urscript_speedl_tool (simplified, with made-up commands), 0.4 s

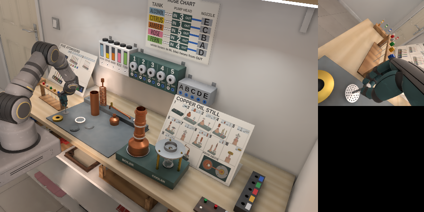R -502 762 1277, 0 100 0, -69 0 72, 5, tips 13 30 104, 20 46 105, 5 48 105. Base. Camera 1590, 4 49 87, 100 -9 0

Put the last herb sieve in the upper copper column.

speedl(in_tool([-0.010, -0.016, -0.081, 0.00, 0.00, 0.03]), a=5)
rq_move(255)
set_thumb([0.000, 0.000, 0.000])
set_index([0.000, 0.000, 0.000])
set_middle([0.000, 0.000, 0.000])
set_base([0.000, 0.000, 0.000])
